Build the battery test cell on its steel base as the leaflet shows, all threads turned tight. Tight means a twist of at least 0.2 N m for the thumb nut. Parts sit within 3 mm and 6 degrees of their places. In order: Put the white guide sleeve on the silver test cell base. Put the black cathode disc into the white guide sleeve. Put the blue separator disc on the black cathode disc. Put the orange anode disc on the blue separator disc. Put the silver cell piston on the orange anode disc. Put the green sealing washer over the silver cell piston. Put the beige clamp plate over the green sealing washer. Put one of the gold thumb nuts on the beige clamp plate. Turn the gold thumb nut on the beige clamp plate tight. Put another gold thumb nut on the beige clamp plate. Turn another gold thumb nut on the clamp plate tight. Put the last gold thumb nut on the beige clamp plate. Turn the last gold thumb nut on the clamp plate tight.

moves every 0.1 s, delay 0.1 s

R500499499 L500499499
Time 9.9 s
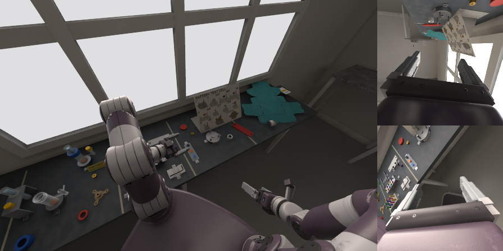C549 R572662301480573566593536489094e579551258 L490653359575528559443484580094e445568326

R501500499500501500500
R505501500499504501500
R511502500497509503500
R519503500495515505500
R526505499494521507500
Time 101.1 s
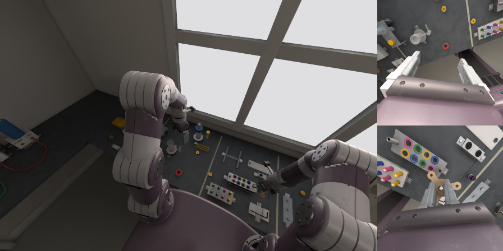C549 R603698310501599514597495525023e589573287 L487645362500600500553500415094e475542312

R551499479503519496500
R551499479504519496500
R550499479505519496500
R550499479505519496500
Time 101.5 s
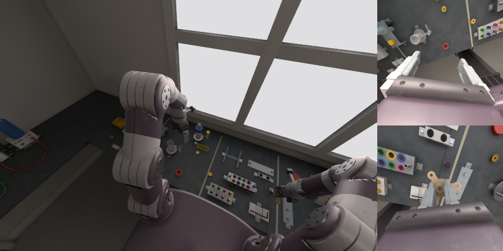C549 R624698302510598518599490497023e598575277 L487645362500600500553500415094e475542312

R551498479505519496500
R551498480506519497500
R551498480507519497500
R551498479507518497500
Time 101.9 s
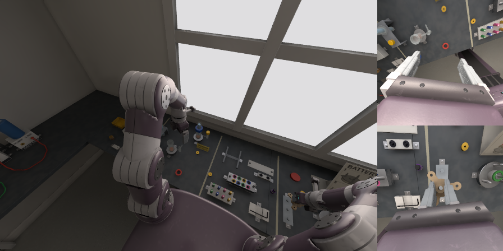C549 R645697293519596522595488470023e606578268 L487645363500600500553500415094e475542312

R552497479507518497500
R551497479507518497500
R551498479508518497500
R551498479509518498500
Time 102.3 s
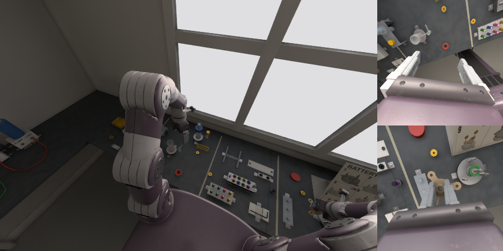C549 R666697285528593525583490446023e614583260 L487645363500600500553500415094e475542312

R551497480509518498500
R549497480509517498500
R544497481508515498500
R535498485506512498500
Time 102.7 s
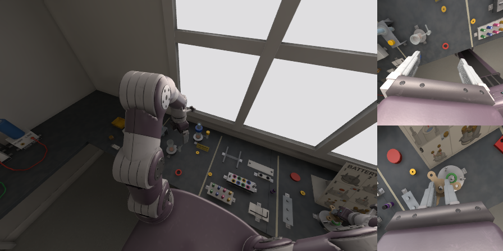C549 R686697277536589529567497426023e623589253 L487645363500600500553500415094e474542312

R524500490505508499500
R512504495503504499500
R503507498
hold
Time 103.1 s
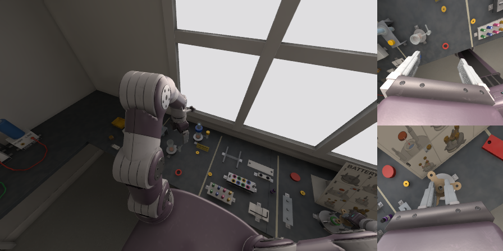C549 R695698274540586531560501420023e627594249 L486645363500600500553500415094e474542312

R498501500
hold
hold
hold
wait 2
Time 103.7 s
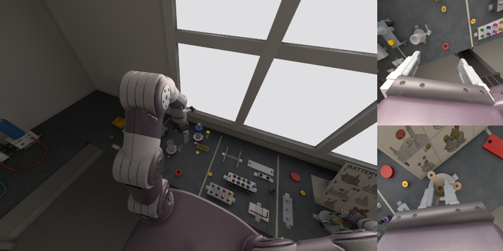C549 R695699274540586531560500420023e627596249 L487645363500600500553500415094e474542312

R498498500
R497498500
hold
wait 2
R498503501500501500500
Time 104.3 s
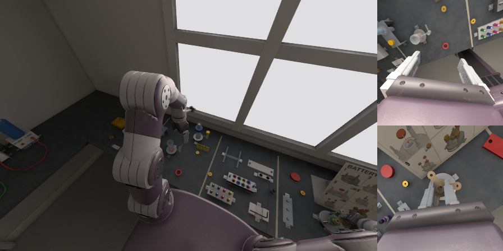C549 R695699274540586531560500420023e627596249 L487645363500600500553500415094e474542312

R498508502
R498509501
R499507500500500500500
R499508499
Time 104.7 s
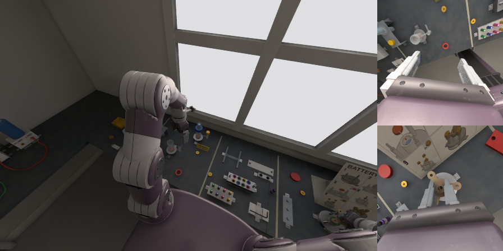C549 R694703274540586530559500420023e627598250 L487645363500600500553500415094e474542312

R498509499
R498509499
R499508499
R499508499
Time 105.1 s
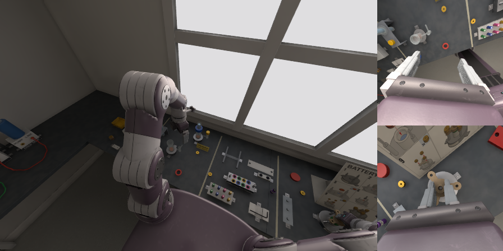C549 R694707274540587530559501420023e627602250 L487645363500600500553500415094e474542312

R499506499
R499506499
R498506500
R498503500
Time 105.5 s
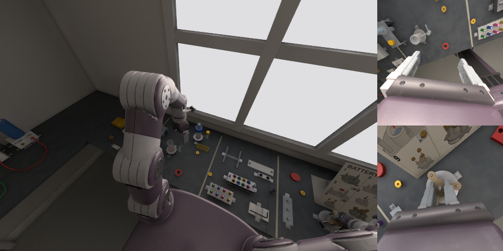C549 R694711274540587530559501420023e628606250 L487645363500600500553500415094e474542312

hold
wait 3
R499499499500500500510
R499499499500500500507
hold
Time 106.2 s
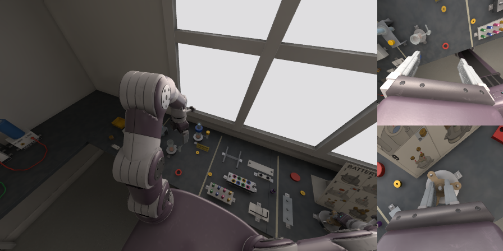C549 R694711274540587530559501420025e628607250 L487645363500600500553500415094e474542312

hold
hold
hold
R498490500 L502507502500507500500
R498480500 L506515504500514500500
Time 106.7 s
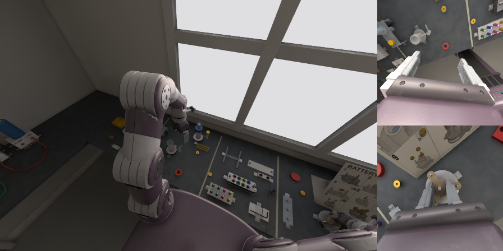C549 R694711274540587530559501420030e628607250 L487645363500600500552500415094e474542312

R497467501498497502500 L510522507500521500500
R493459503496493505500 L512525509500525499460
R482457509494489508500 L513527509500527499460
R471460515492487509520 L514528508500527499460
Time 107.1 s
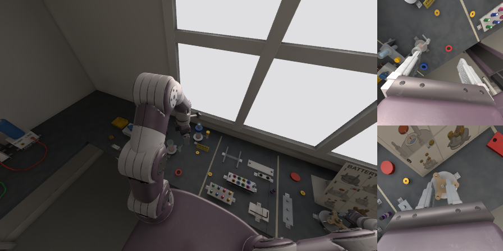C549 R693697275535589529564500423030e628595250 L492655366500600500523500403077e478547319

R462467521491487509500 L514528509500527499488
R457474525491488508500 L513527509501527499500
R453481528492488507500 L513527509501527499500
R453485530492489507500 L514528509501527500500
